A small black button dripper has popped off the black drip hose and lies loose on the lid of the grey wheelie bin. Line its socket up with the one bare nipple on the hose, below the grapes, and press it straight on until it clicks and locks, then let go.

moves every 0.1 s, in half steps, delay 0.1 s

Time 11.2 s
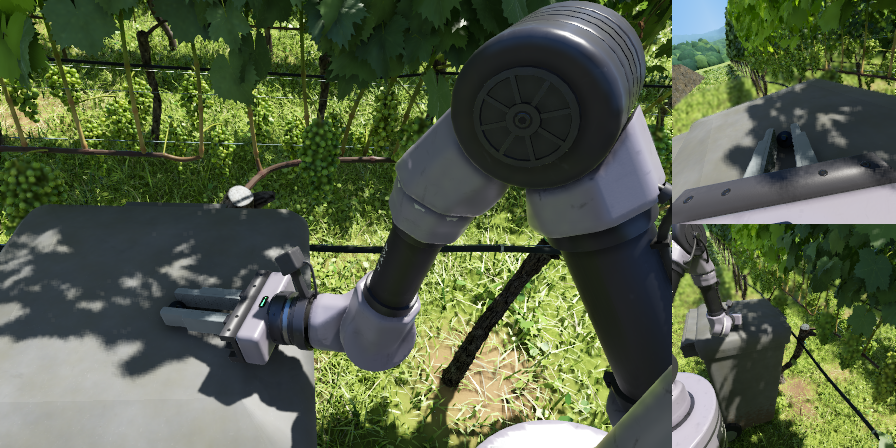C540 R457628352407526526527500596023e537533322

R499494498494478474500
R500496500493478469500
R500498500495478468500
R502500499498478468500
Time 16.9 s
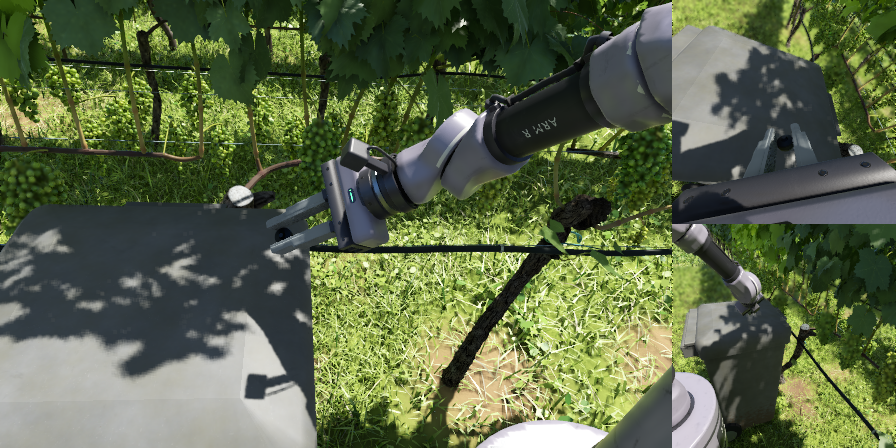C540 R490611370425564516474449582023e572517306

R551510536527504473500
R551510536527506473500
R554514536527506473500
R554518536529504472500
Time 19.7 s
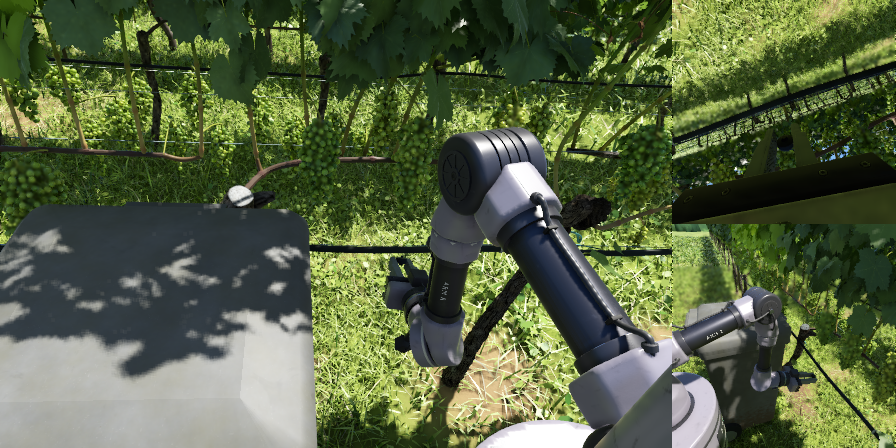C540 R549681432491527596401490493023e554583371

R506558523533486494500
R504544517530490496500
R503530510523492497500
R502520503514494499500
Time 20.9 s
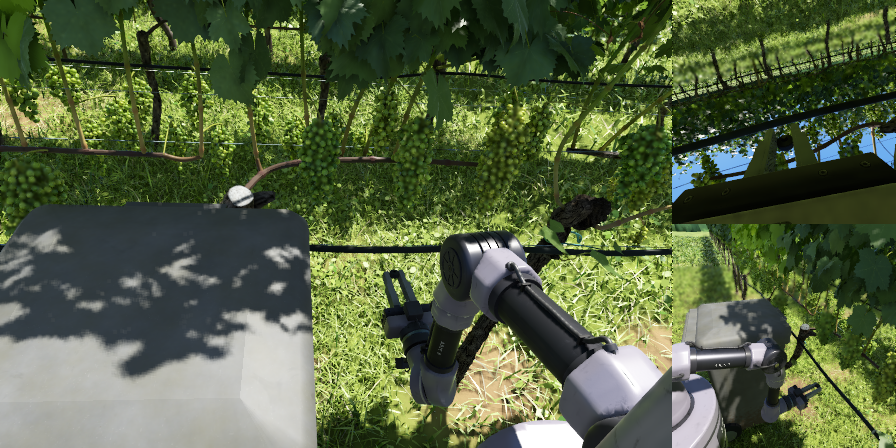C540 R548698442479494598402500479023e563623372

R465540559510496503500
R469530563507498502500
R477516557504498502500
R483506547503496500500
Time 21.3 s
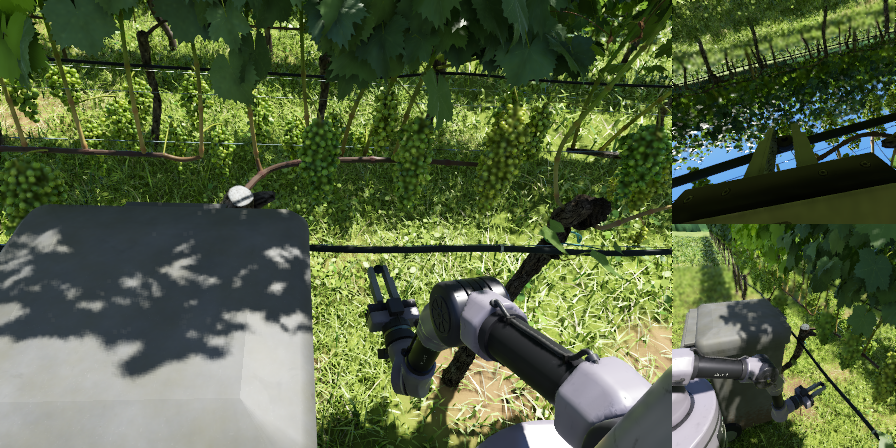C540 R540706455477485596403500477023e562641365

R492502532503498500500
R495502517
R498502507
hold
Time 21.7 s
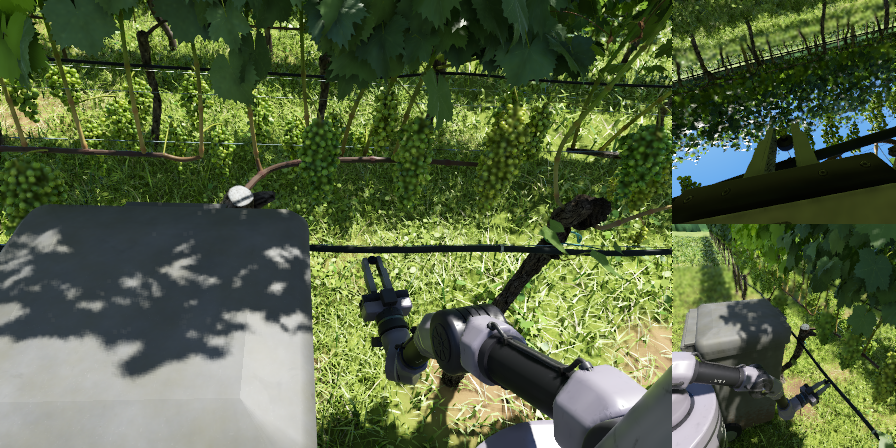C540 R538707462476482595403500476023e563649361

hold
R502492496503500500500
R504484492507500502500
R502484493507500502500
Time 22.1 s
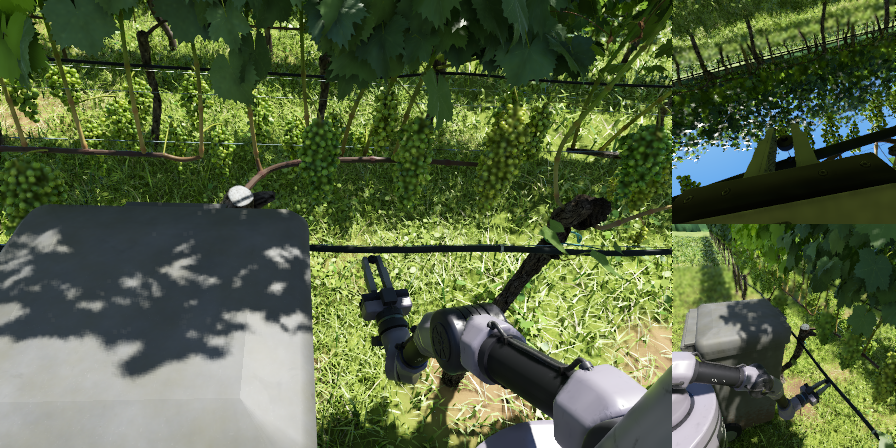C540 R538706461476481595403500476023e563648361

R500488497507500502500
R500490500506500501500
R500492500
R501494502503500500500
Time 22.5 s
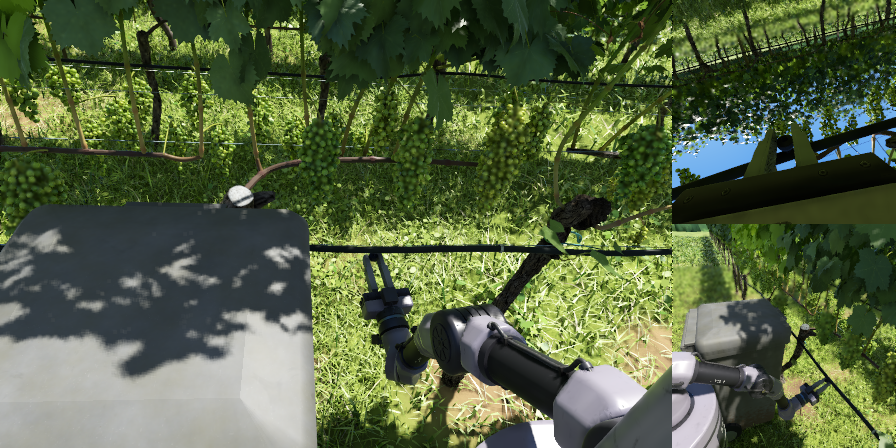C540 R538703461476477594403500476023e563649361

R500492503
R500490500
R501488502503500500500
R500486503
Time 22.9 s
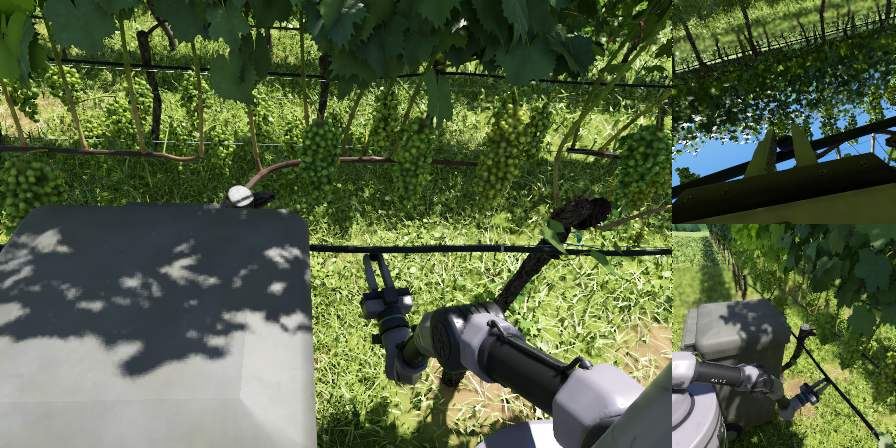C540 R539703461476476594403500476023e563648361

R500484503504500502500
hold
hold
R501490502
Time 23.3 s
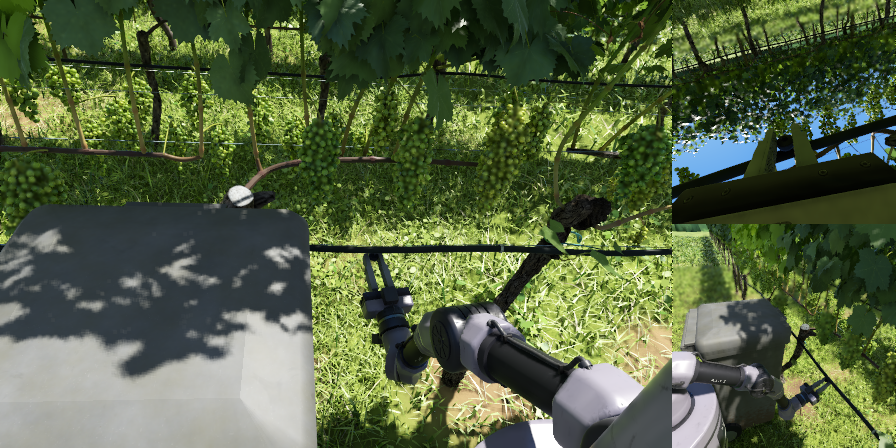C540 R538703461476476594403500476023e563648361

R501492502
R501494502
hold
hold
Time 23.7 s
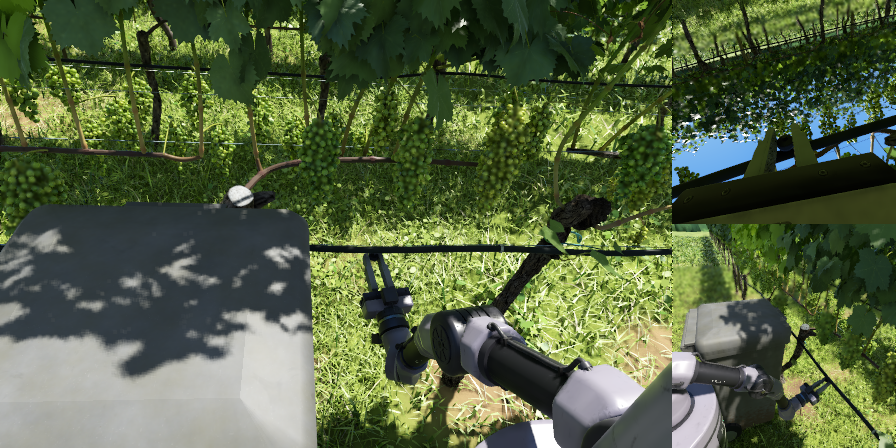C540 R538703461476475594403500476023e564649360

R501498502498500501500
R501500502497500500500
R501504502497500500500
R501506502
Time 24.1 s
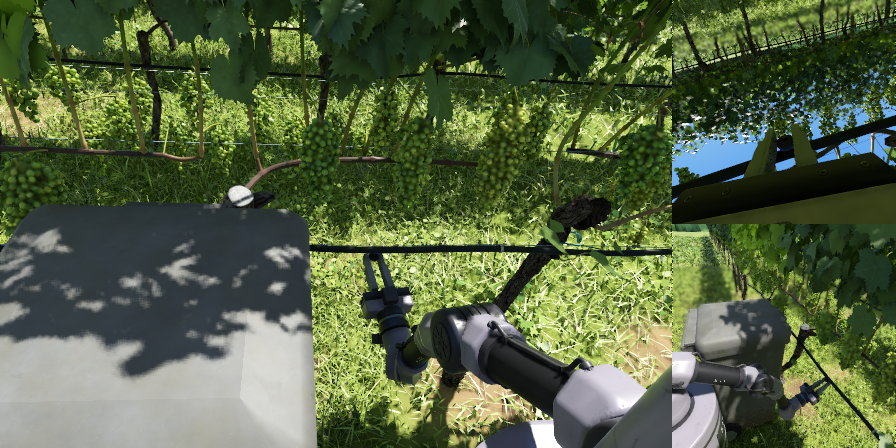C540 R538703461476476594403500475023e564648361

hold
hold
R501504502
R501502502497500500540
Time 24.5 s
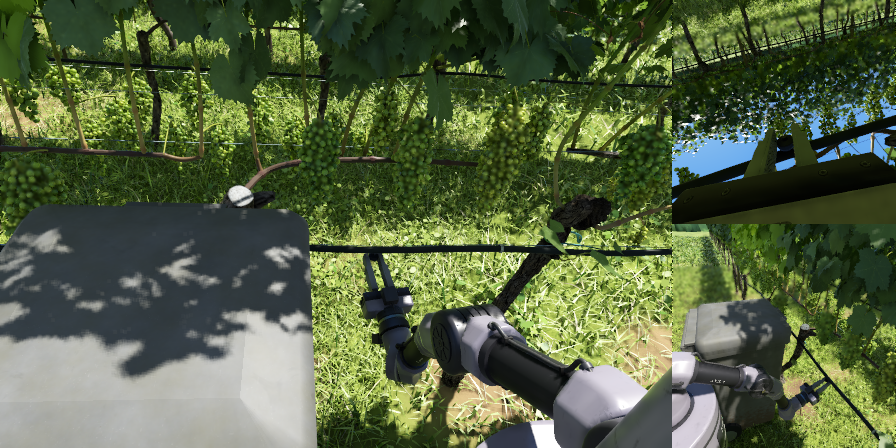C540 R538703461476476594403500475023e564649361

R501500502497500500540
R501500502497500500540
R502504499497500500531
hold
